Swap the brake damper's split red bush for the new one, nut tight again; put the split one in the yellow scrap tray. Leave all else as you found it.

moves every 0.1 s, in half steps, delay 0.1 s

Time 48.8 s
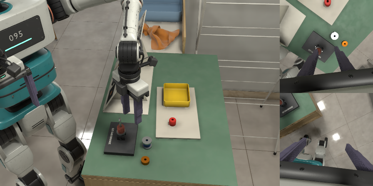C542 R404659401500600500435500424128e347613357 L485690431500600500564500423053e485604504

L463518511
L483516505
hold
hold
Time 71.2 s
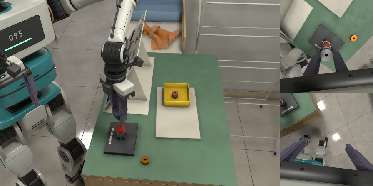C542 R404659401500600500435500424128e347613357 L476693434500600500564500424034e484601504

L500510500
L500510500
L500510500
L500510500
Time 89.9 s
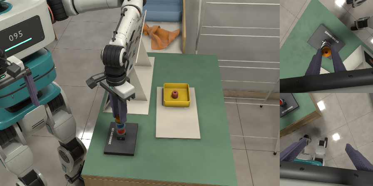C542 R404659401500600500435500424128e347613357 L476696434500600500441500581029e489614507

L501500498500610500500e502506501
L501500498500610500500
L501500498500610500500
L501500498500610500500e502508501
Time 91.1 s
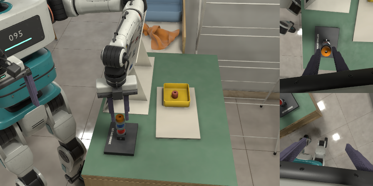C542 R404659401500600500435500424128e347613357 L476696434500600500599500513037e490619507

hold
hold
L500500500500464500500
L500500500500428500500e499490502
L500500500500406500500
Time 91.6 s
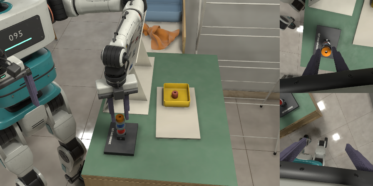C542 R404659401500600500435500424128e347613357 L476696434500600500595500531037e490619507

L500498500500396500500
L500500500500392500500e499490502
L500500500500390500500
L500500500500390500500
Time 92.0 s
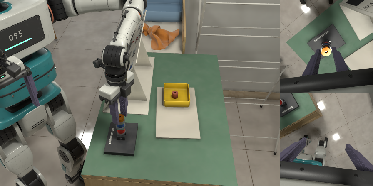C542 R404659401500600500435500424128e347613357 L476696434500600500545500589037e490617507

L500500500501390498500e497488497
L500500500501388498500
L500498500500390500500
L500500500500390500500e497486500
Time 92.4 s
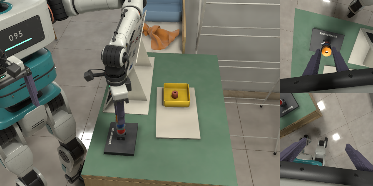C542 R404659401500600500435500424128e347613357 L476696434500600500464500593037e489615506

L500500500500390500500
L500500500500390500500
L500500500500390500500e497488497
L500500500500390500500
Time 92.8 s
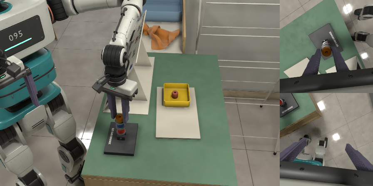C542 R404659401500600500435500424128e347613357 L476696434500600500407500536037e489613506

L500500500500390500500
L500500500500390500500e495486496
L500500500500390500500
L500500500500390500500e494484498
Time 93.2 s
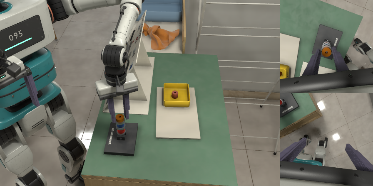C542 R404659401500600500435500424128e347613357 L476696434500600500411500455037e488610506

L499500502500390500500
L500498500500390500500e494484498
L500500500499390502500
L500500500499388502500e494482495
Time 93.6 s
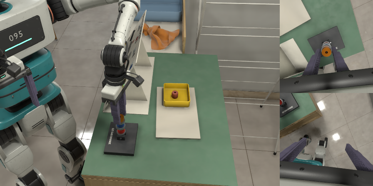C542 R404659401500600500435500424128e347613357 L476696434500600500474500403037e487607505

L500500500500388500500
L500500500500390500500
L500500500500392500487e491482495
L500500500500402500500
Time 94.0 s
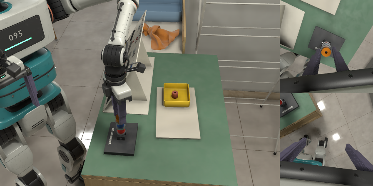C542 R404659401500600500435500424128e347613357 L476696434500600500554500416037e485604504

L500498497500418500500
L501500498500450500500
hold
L501500498498498499495
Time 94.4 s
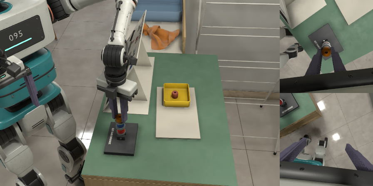C542 R404659401500600500435500424128e347613357 L476696434500600500588500453028e484601503

hold
hold
hold
L501500498500536500500
L501500498500574500500e505510504
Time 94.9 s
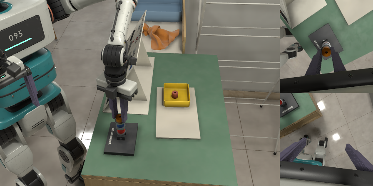C542 R404659401500600500435500424128e347613357 L476696434500600500586500450028e484601503

L501500498500594500500
L501500498500604500500
L501500498500610500500e508516506
L500500500500612500500
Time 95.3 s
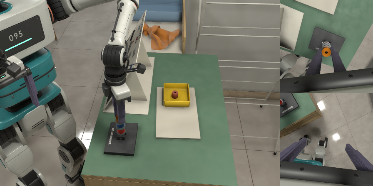C542 R404659401500600500435500424128e347613357 L476696434500600500531500405028e485604504

L500500500500612500500e506514505
L500500500500610500500
L500500500500610500500
L500500500500610500500e505512504
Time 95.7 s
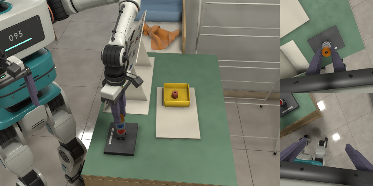C542 R404659401500600500435500424128e347613357 L476696434500600500450500413028e487608505

L500500500500610500500
L500500500500612500500
L500500500500612500500e503510500
L500500500500610500500
